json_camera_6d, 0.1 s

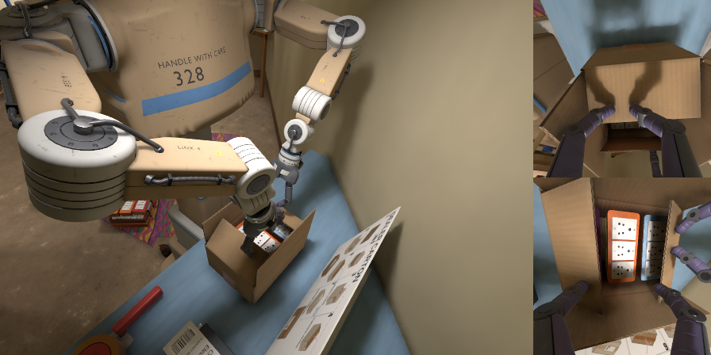R -3 153 628, 10 56 82, 66 -66 36, 96, tips 0 -58 146, 0 55 146. L 13 77 728, -31 84 45, 74 51 -44, 19, tips 0 18 146, 0 -18 147. Base. Camera 741, 7 -71 -70
{"right": {"position": [-0.003, 0.153, 0.628], "rotation": [-0.740, -0.509, 0.439, 0.664, -0.655, 0.359], "gripper": 0.096, "thumb": [0.000, -0.058, 0.146], "index": [0.000, 0.055, 0.146]}, "left": {"position": [0.013, 0.077, 0.728], "rotation": [0.593, -0.194, 0.781, 0.742, 0.509, -0.437], "gripper": 0.019, "thumb": [0.000, 0.018, 0.146], "index": [0.000, -0.018, 0.147]}, "base": [0.000, 0.000, 0.000]}

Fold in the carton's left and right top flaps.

{"right": {"position": [0.012, 0.167, 0.653], "rotation": [-0.741, -0.503, 0.445, 0.670, -0.606, 0.430], "gripper": 0.079, "thumb": [0.000, -0.051, 0.147], "index": [0.000, 0.056, 0.146]}, "left": {"position": [0.002, 0.100, 0.734], "rotation": [0.594, -0.190, 0.781, 0.740, 0.509, -0.439], "gripper": 0.019, "thumb": [0.000, 0.018, 0.146], "index": [0.000, -0.018, 0.147]}, "base": [0.000, 0.000, 0.000]}
